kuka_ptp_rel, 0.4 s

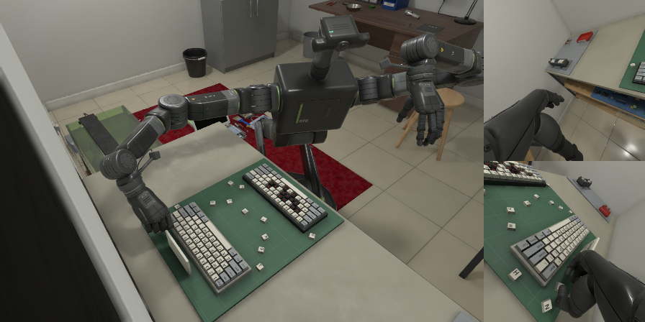R joints 129 73 -114 53 126 -80 -67, 531 -578 35, -7 -5 -100, 71 70 -8, 8, tips 18 30 107, 18 64 108, 7 43 74, -10 40 66, -21 39 60. L joints 145 47 -82 116 95 -98 69, 458 171 244, 0 0 -100, -100 0 0, 96, tips 15 12 123, 21 -106 124, 4 -106 125, -13 -107 122, -28 -104 102. Torso joints 118. Base. Camera 1112 -401 754, -75 9 -65, 13 99 -2

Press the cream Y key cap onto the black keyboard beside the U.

R: PTP_REL {A1 -1.19, A2 -1.10, A3 0.48, A4 -2.89, A5 1.11, A6 -1.20, A7 -3.03}
R: GRIP(9.0)
